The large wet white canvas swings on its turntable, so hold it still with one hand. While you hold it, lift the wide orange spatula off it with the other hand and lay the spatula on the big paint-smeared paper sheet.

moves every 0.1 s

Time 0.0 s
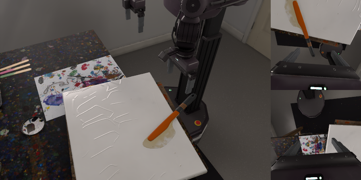C547 R500630468500600500543500410110e505532542 L541651400500600500457500590110e608557404

R498501500500500500460 L497501501500500500460
R498503500499502499460 L497501500499500500460
R499505500498506499460 L498502500499499501460
R499507499496510498500 L499503499498499503500
R500509499494514498460 L499504499497499504460
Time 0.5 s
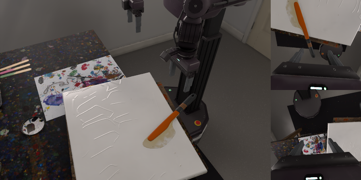C547 R500632468501600495532495405078e502533543 L541652399496600498456500590077e610559404

R500511499494517497465 L499504500496499505471
R500511498494517496500 L500504499496498505500
R500511498494517496500 L500505499497498504500
R499511498494517495500 L499505499497498504500
R499511499494516495500 L499504499497498504500
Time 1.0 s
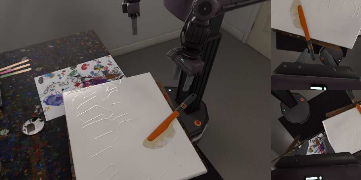C547 R501638467505598483499483401051e492538548 L542654399487599492453501588055e618562406

R500511499495516495500 L500504500497498504500
R500510499495516494500 L500505500497498504500
R500510498495516493500 L501505499497498504500
R500511498495516493500 L501505499497498504500
R500511498495516493500 L501505500497498505500
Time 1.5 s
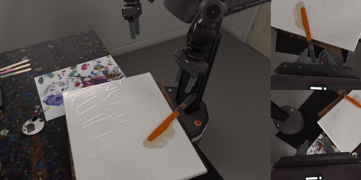C547 R502643466509595471466476409051e483544553 L544656399479597486449502586055e623561410

R499510498495516493500 L501505500497498505500
R500510499495516492500 L502506500497497504500
R500511499495516492500e491509509 L502505500498497503500e514497516
R499511498496515492500 L500504500499498502500e514500513
R500510498496515491500 L499503500499499501500e514505509
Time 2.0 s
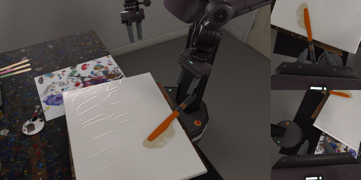C547 R502648465513591459437476426051e476551557 L546658399474595481445501584055e629562414

R499510498496515490500 L499502500e516511506
R500511498496515490500 L499502500500500500500e515513506
R500511499496515490500 L498502500500499500500e513512505
R500510499496514490500 L498502500e513510506
R500510498496514489500 L499502500e513510507
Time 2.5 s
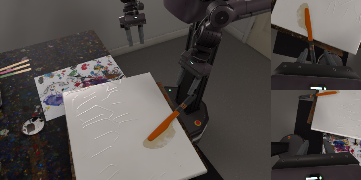C547 R503654464516584448415485449051e470560562 L546659398473594481444501583055e632571412

R499510498496514489500 L499502500500500501500e512513508
R499510498497514489500 L498501500e512511508
R500510498497513488500 L498501500499499500500e511507507
R500510498497513488500 L498502500e509508506
R500510499497513488500 L498502501500499500500e512509508
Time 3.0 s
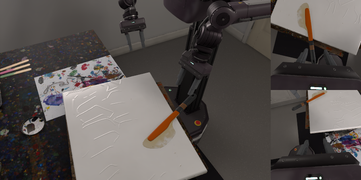C547 R504658462519577439404504474051e465570567 L546659398472594480444501583055e635579411

R500510499497513487500 Le511509508
R500510498497512486500 L499501500e511509508
R500510498497512486500 L500502500e512508509
R500510498497512486500 L499502500500499500500e512509509
R500510498497511486500 L499502500e510510508
